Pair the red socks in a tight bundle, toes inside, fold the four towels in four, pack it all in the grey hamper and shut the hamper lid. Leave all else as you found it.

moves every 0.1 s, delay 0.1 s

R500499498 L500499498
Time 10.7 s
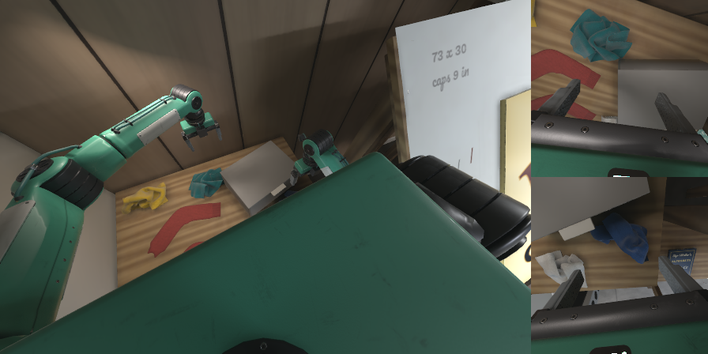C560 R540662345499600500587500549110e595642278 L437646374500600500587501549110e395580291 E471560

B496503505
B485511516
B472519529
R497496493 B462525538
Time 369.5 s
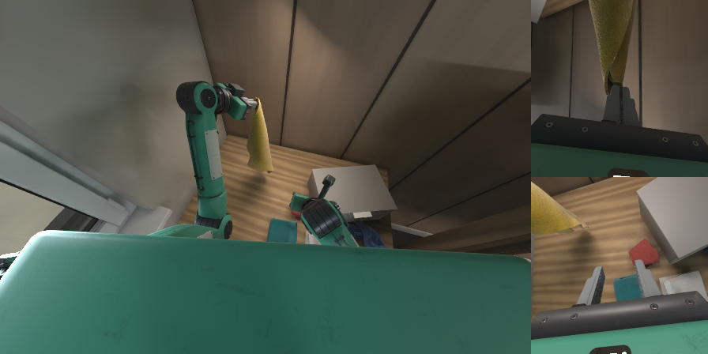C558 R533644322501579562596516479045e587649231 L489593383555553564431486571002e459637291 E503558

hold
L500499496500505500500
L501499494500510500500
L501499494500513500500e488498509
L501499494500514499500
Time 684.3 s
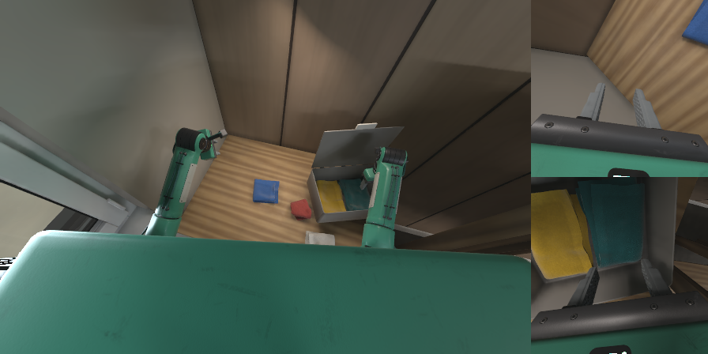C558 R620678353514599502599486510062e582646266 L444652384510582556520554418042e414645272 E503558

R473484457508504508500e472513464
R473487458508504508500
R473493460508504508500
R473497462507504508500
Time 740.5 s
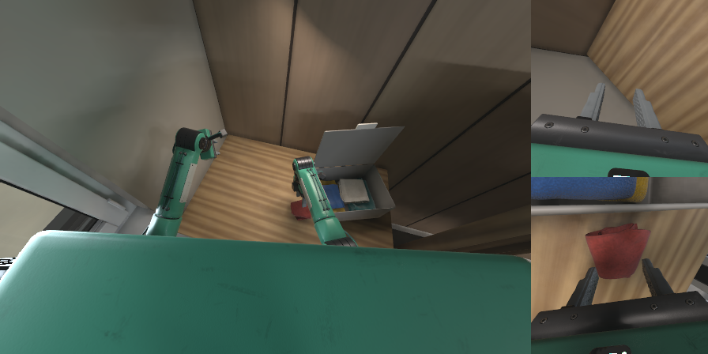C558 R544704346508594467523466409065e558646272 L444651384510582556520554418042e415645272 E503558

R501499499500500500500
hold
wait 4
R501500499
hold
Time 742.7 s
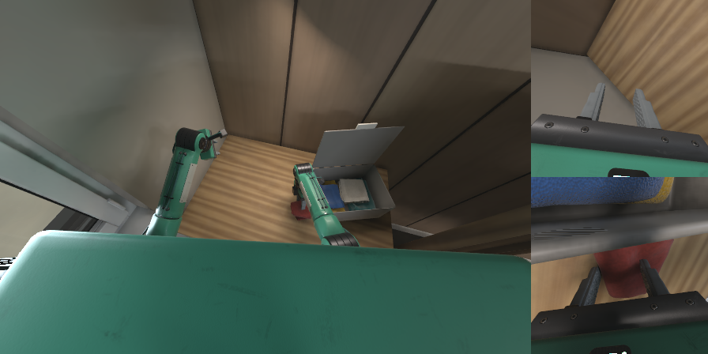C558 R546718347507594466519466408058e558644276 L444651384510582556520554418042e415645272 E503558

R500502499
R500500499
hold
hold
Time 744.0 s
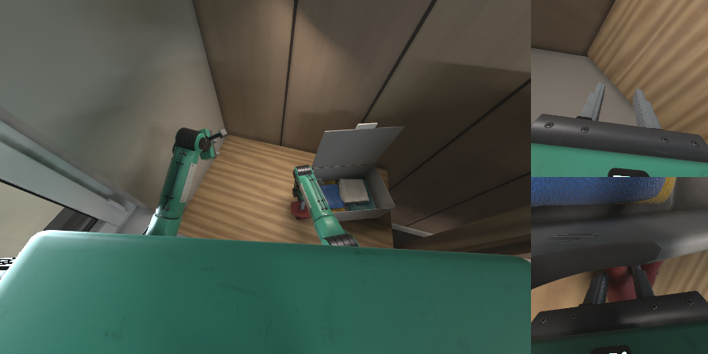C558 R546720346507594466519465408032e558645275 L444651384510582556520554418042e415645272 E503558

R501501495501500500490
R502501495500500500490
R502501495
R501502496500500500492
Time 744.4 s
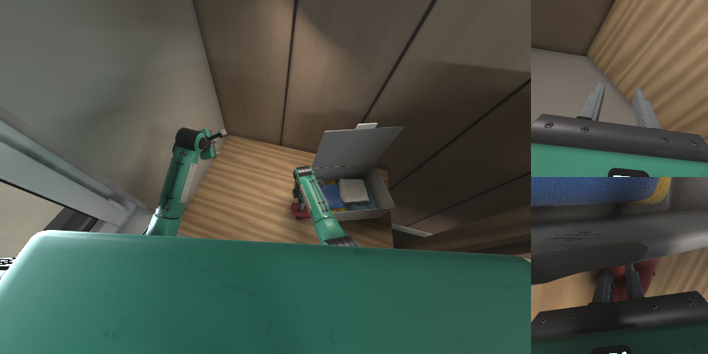C558 R547720345507594466519465408017e558646274 L444651384510582556520554418042e415645273 E503558

R501502497500500500492
R501502497500500500493 L501499499
R501502497500500500493
R501502497500500500494
R501497497500500500494
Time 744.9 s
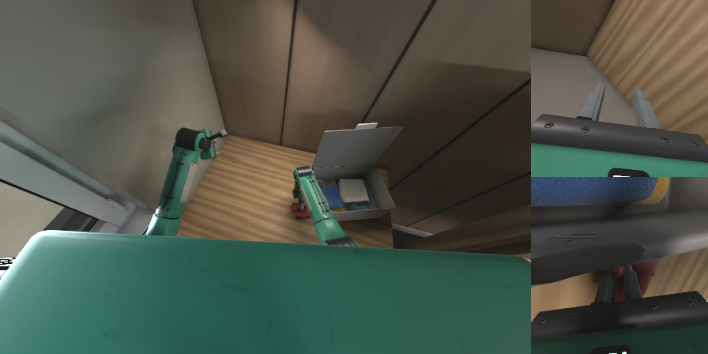C558 R547720344508594466519466408012e558646273 L444651384510582556520554418042e415645273 E503558

R501492497500500501494
R501487497
R501483497
R501478497
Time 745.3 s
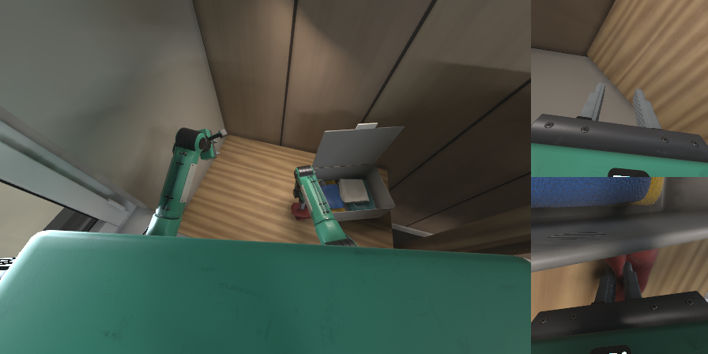C558 R547717343507594466520466408012e559646271 L444651384510582556520554418042e415645272 E503558

R501477497
R501485497
hold
hold
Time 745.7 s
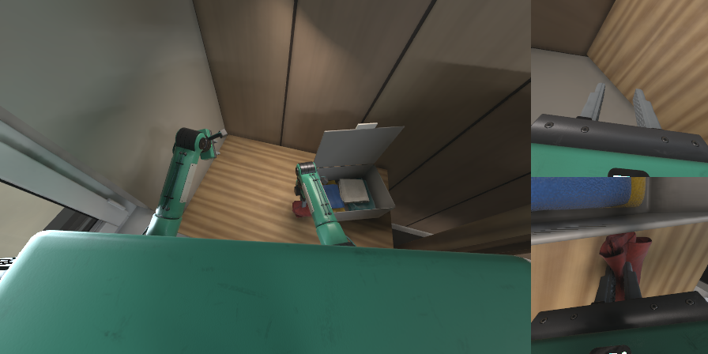C558 R547709343507594467520466408012e559647269 L444651384510582556520554418042e415645273 E503558

hold
R499486500506500501500e505503492
R499474500511500502500
R500468499514500503500
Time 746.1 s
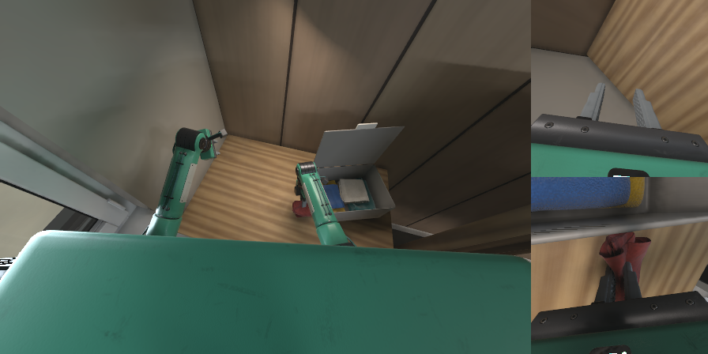C558 R547707343506595469520468407012e560648267 L444652384510582556520554418042e415645272 E503558

R500468498514501503500
R500467499514501502500
R501465501514500502500
R504462503514500501500
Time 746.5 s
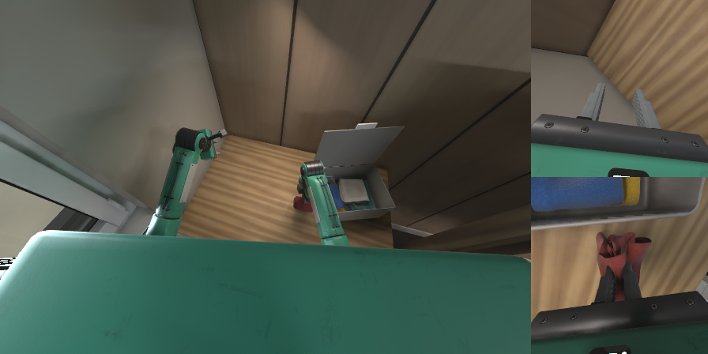C558 R547694343502599489520489403012e561651258 L444651384510582556520554418042e415645273 E503558

R507460505514501501500
R510460506514501501500e509501493
R513462508514501501500e511500495
R517469508512501501500e512500497
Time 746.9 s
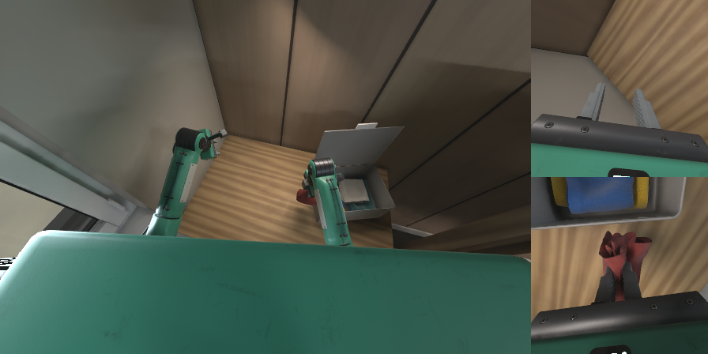C558 R549678345501600509519508402012e564651252 L444651384510582556520554418042e415645273 E503558

R521476508510501501500
R530482509508501501500
R539484510507501502500
R544487509506500502500
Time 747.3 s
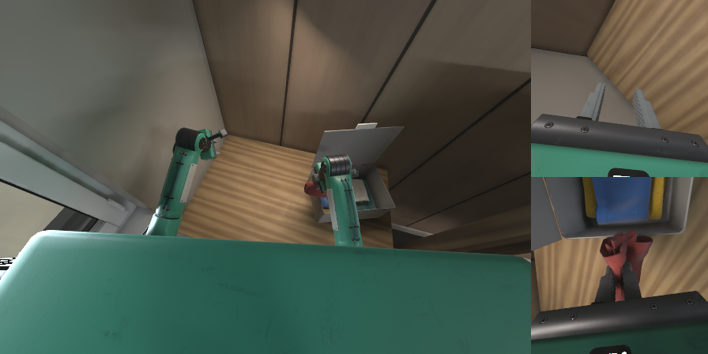C558 R558667349500597523518523404012e569651251 L444652384510582556520554418042e415645273 E503558

R546491507506501502500
R545497506503501501500
R543502504499500500500
R542506504497500499500e525494509
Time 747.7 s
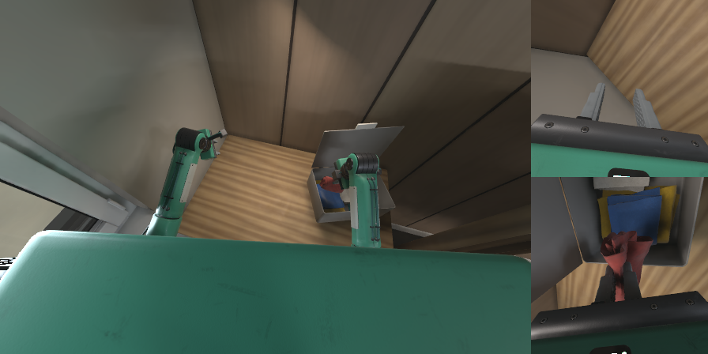C558 R576664353497596529516530406012e578650252 L444651384510582556520554418042e415645273 E503558

R542509503496500499500e525493508
R541512501496500499500e522493506
R538513500496500500500e519494506
R533513499495501500500e517494508
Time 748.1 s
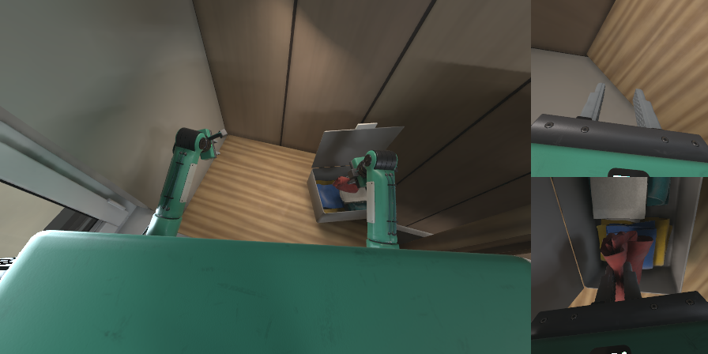C558 R593668354498597524517524404012e587648254 L444652384510582556520554418042e415645272 E503558

R529513499494501499500
R526515499493500499500
R524517499492500499500
R523519498491500499500
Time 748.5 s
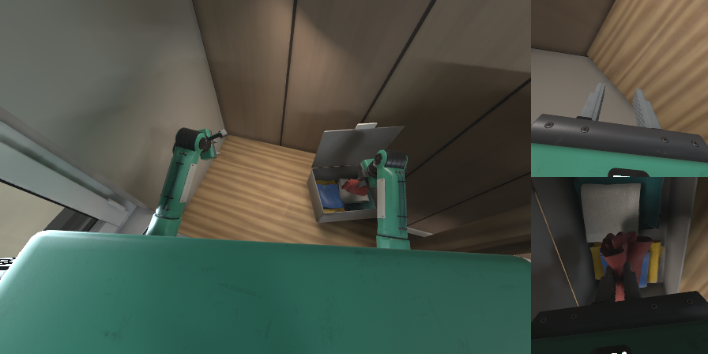C558 R606674355499599515517515403012e594645257 L444651384510582556520554418042e415645273 E503558

R520520497490500499500
R518521497491500499500
R515521497491500499500
R508513498
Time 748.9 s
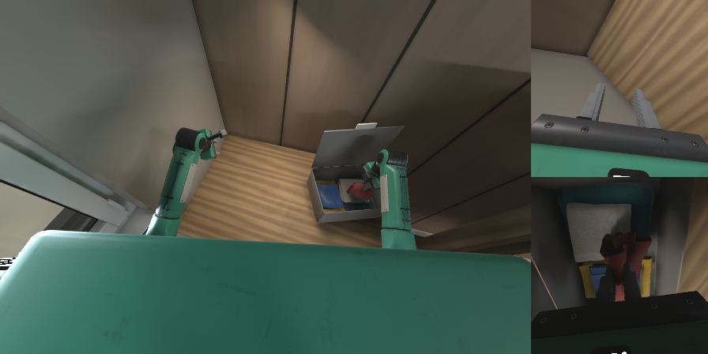C558 R615683354500600502517502401012e598643262 L444651384510582556520554418042e415645272 E503558

R502504499498500499500
hold
hold
hold
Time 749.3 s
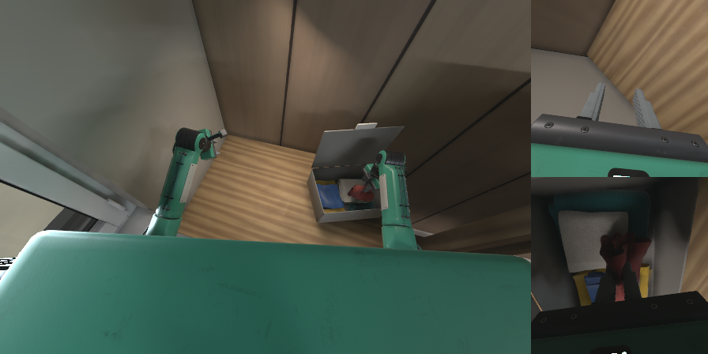C558 R617686354501600497517497401012e599642264 L444651384510582556520554418042e415645272 E503558

hold
R499499499499500500500
hold
hold
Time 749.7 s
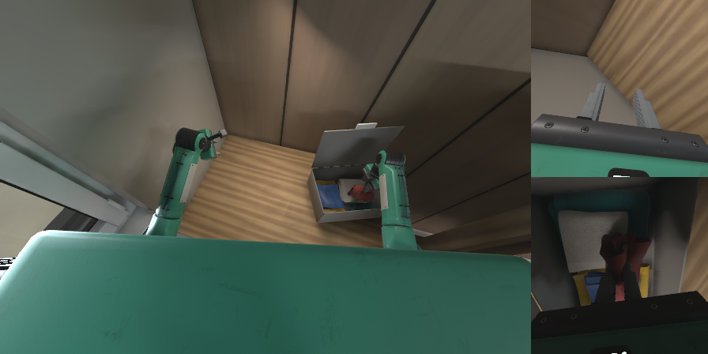C558 R617686354501600497517497402012e599642264 L444651384510582556520554418042e415645272 E503558

hold
hold
hold
hold
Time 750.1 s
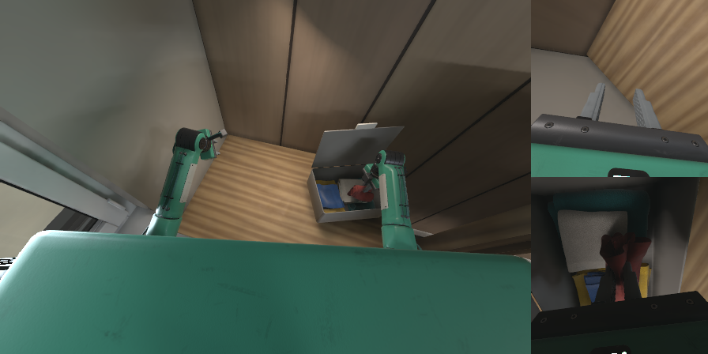C558 R617686354501600496517496402012e599642265 L444651384510582556520554418042e415645272 E503558

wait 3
R500494495502500500500
R500490491503500500500
R500493487
R501499486501500500500
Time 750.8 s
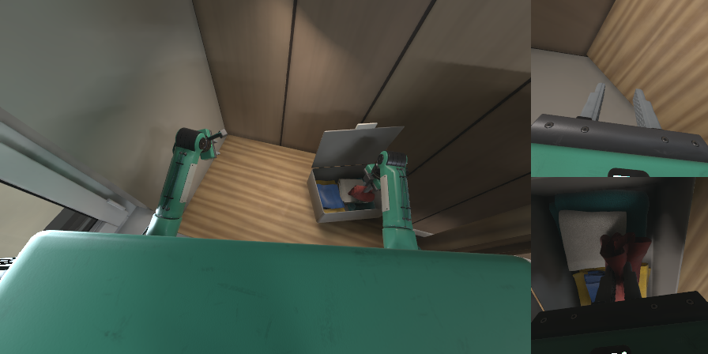C558 R617685352501600499517499401012e599642262 L444652384510582556520554418042e415645272 E503558

R501505491
R500507498
R498509503
R498509506
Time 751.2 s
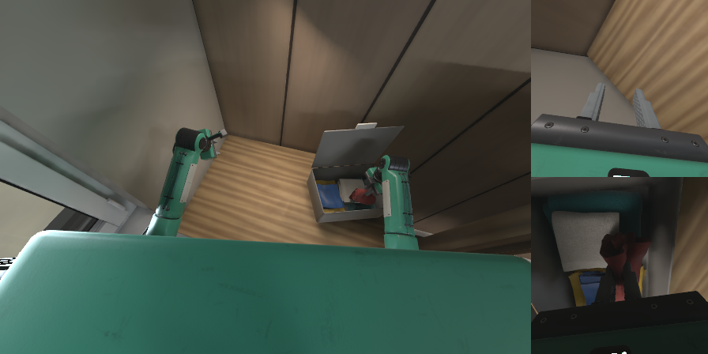C558 R618686350500600500517500401012e599643259 L444651384510582556520554418042e415645273 E503558

R498508508501500500500
R499506510
R499506510501500500500
R498506511502500500500
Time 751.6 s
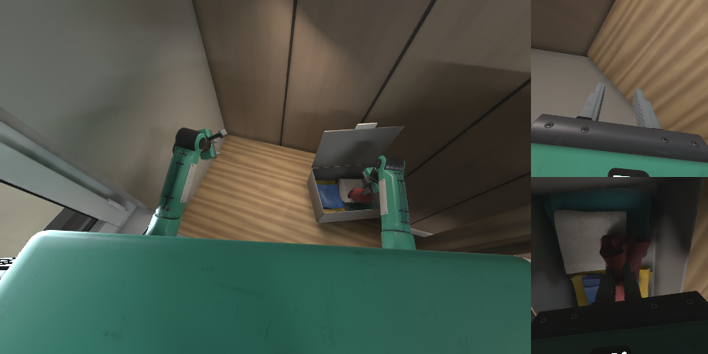C558 R617690353500600501517501401012e598643261 L444651384510582556520554418042e415645272 E503558

R498507511
R499507510502500500500
R499507510502500500500
R499507509502500500500
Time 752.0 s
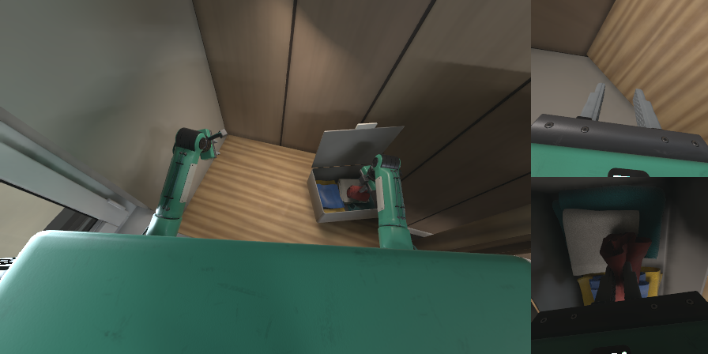C558 R617693358500600503517503402012e597642265 L444651384510582556520554418042e415645272 E503558

R499504505
hold
R499499499
hold
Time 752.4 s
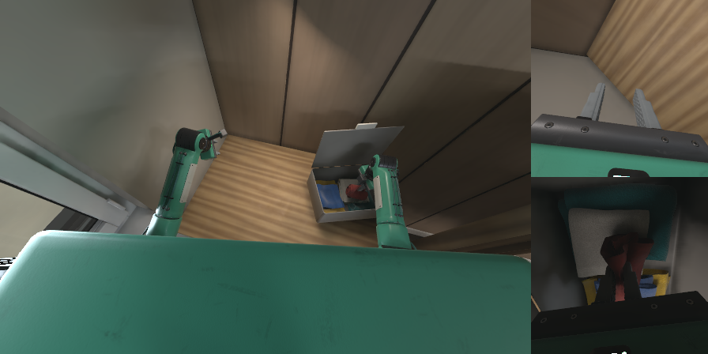C558 R616695360500600505517505402012e596642266 L444651384510582556520554418042e415645272 E503558

hold
R499502502501500500500
R499505505503500500500
R499507507503500500500
R499507507503501501500
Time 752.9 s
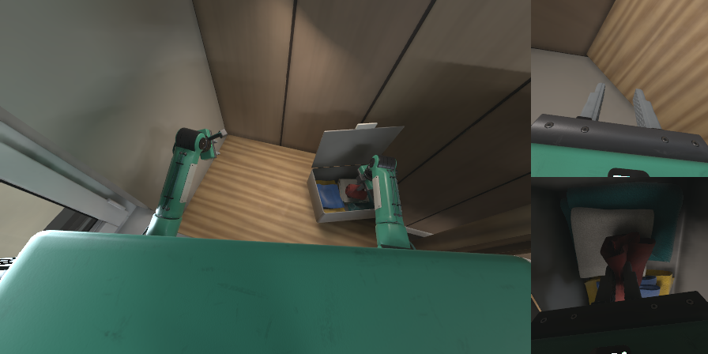C558 R616697362500600507517507402012e595642267 L444651384510582556520554418042e415645272 E503558

R499506506503500501500
R499506505503500500500
R499507504503500500500
R499507504502500500500
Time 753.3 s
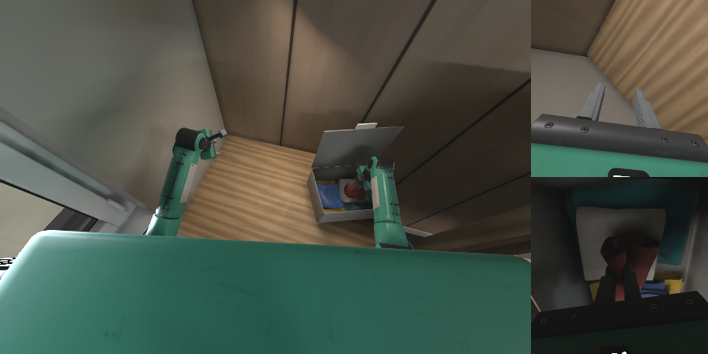C558 R616700365499599511517511402012e594642268 L444651384510582556520554418042e415645272 E503558

R499507503502500500500
R499506503503500500500
R499505501
R500501500
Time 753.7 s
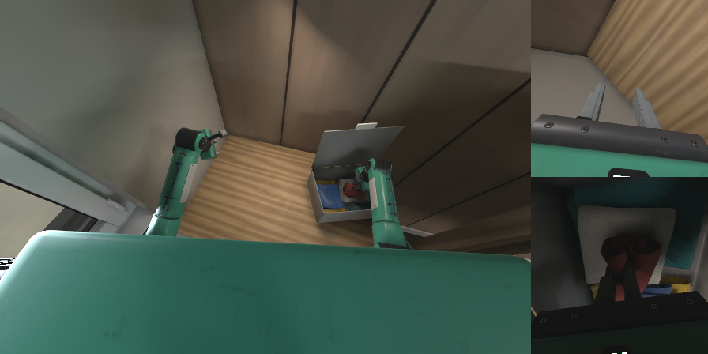C558 R616704366499599514517514402012e594642268 L444651384510582556520554418042e415645272 E503558

hold
hold
hold
R499500502502500500510
R499501505504500500515
